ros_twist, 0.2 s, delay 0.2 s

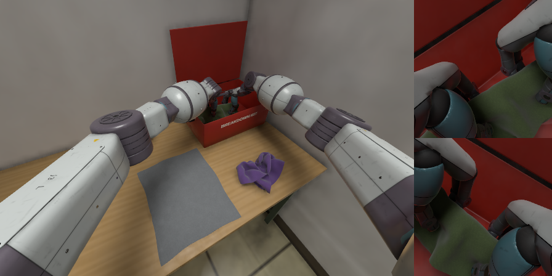R 979 -319 845, -6 11 -99, 91 41 -1, 14, tips 25 42 152, 29 79 154, 6 73 153. L 962 -213 850, -1 -12 -99, -100 -3 1, 10, tips 23 -46 151, 30 -78 154, 7 -74 152. Base. Head -12 45. Camera 206 -17 1422, 69 -15 -71, -21 -98 0

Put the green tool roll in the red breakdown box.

right_twist: {linear: {x: 0.036, y: 0.003, z: -0.018}, angular: {x: -0.09, y: 0.29, z: 0.01}}
right_gripper: {position: 0.000}
right_thumb: {thumb_x: 0.000, thumb_y: 0.000, thumb_z: 0.000}
right_index: {index_x: 0.000, index_y: 0.000, index_z: 0.000}
right_middle: {middle_x: 0.000, middle_y: 0.000, middle_z: 0.000}
left_twist: {linear: {x: 0.021, y: 0.004, z: -0.013}, angular: {x: -0.07, y: 0.24, z: -0.01}}
left_gripper: {position: 0.000}
left_thumb: {thumb_x: 0.000, thumb_y: 0.000, thumb_z: 0.000}
left_index: {index_x: 0.000, index_y: 0.000, index_z: 0.000}
left_middle: {middle_x: 0.000, middle_y: 0.000, middle_z: 0.000}
cmd_vel: {linear: {x: 0.000, y: 0.000}, angular: {z: 0.00}}
head: {pan: 0.00, tilt: 0.00}
